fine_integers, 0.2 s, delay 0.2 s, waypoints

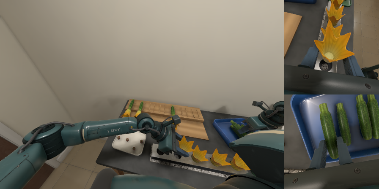R 212 -624 82, 19 -4 -98, -27 -96 -1, 22. L 232 -252 121, -41 -71 -58, -87 50 0, 46. Base. Head -18 37. Camera 112 -27 537, 76 -25 -60, -31 -95 0
21202,-62410,8214,30836,-4217,3018,2220,23244,-25249,12099,11296,-19459,5821,4607,0,0,0,-3180,6445

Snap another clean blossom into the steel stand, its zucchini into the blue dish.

21237,-62472,7714,30844,-4235,3010,1661,23386,-24979,11398,11295,-19457,5821,4409,-10,-13,-3,-3180,6445
